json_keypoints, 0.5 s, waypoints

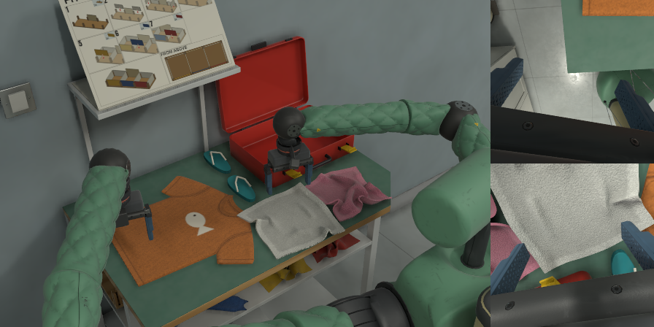R 679 117 917, 0 0 -100, 0 100 0, 110. L 513 610 1017, -1 0 -100, -4 -100 0, 110. Camera -582 673 1978, 77 -26 -58, -34 -94 -3
{"right": {"points": [679.2, 117.3, 1037.1, 678.8, 52.0, 917.3, 678.9, 182.0, 916.9]}, "left": {"points": [513.4, 610.7, 1137.0, 509.7, 545.5, 1017.2, 515.6, 675.4, 1016.9]}}

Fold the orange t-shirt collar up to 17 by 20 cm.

{"right": {"points": [673.1, 148.3, 1037.1, 674.9, 83.0, 917.2, 670.7, 212.9, 916.9]}, "left": {"points": [516.8, 607.9, 1137.0, 516.6, 542.7, 1017.1, 516.5, 672.7, 1016.8]}}
